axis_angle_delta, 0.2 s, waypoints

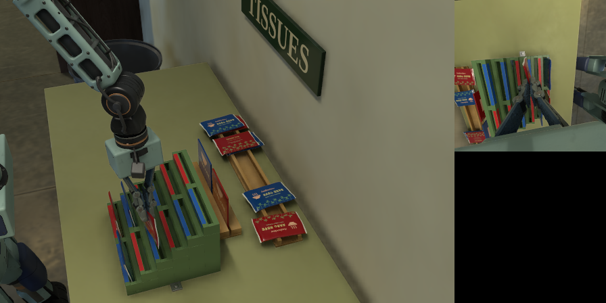R 368 -135 181, 4 -5 -100, -98 -19 -3, 2. Base. Camera 274 -968 971, 25 75 -61, 95 -32 -1

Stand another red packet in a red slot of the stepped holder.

position: -1.1 0.5 -1.3; rotation: -0.57 0.07 -0.82 8.0; gripper: 0.3
base: 0.0 0.0 0.0
